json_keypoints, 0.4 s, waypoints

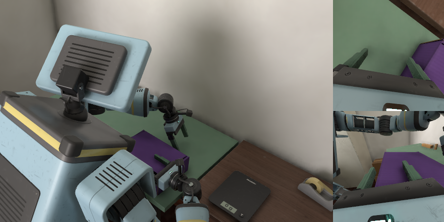R 388 -64 111, 0 100 0, 100 0 6, 75. L 634 -34 55, 14 -40 -91, -94 -33 0, 110. Base. Camera -308 -692 1000, 65 52 -56, 65 -76 5
{"right": {"points": [388.6, -184.2, 110.6, 340.8, -64.4, 107.7, 435.7, -64.1, 113.6]}, "left": {"points": [617.3, 13.9, 163.5, 573.1, -56.0, 55.0, 695.4, -12.5, 54.8]}, "base": [0.0, 0.0, 0.000]}

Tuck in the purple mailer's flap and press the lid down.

{"right": {"points": [384.7, -184.6, 91.4, 336.8, -64.8, 90.3, 431.7, -64.4, 91.3]}, "left": {"points": [617.5, 13.9, 163.5, 573.2, -56.0, 55.1, 695.5, -12.5, 54.8]}, "base": [0.1, 0.1, 0.000]}
